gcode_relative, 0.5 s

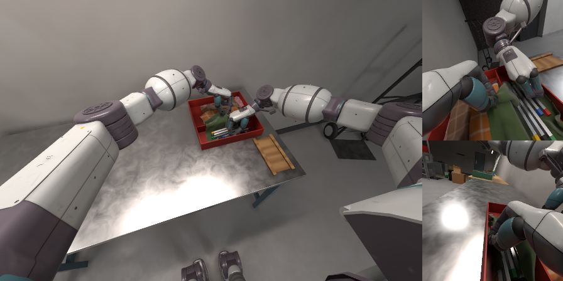R 609 -254 36, -32 27 -91, 22 95 21, 0, tips 22 52 152, 25 67 153, 9 56 79. L 743 -252 81, -30 -15 -94, -9 99 -13, 0, tips 20 -48 151, 25 -66 153, 8 -56 79. Base. Head -14 54. Camera 163 -18 673, 56 -14 -81, -25 -97 0

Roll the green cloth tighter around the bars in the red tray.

T1 G91 G1 X0.2 Y0.1 Z10.3
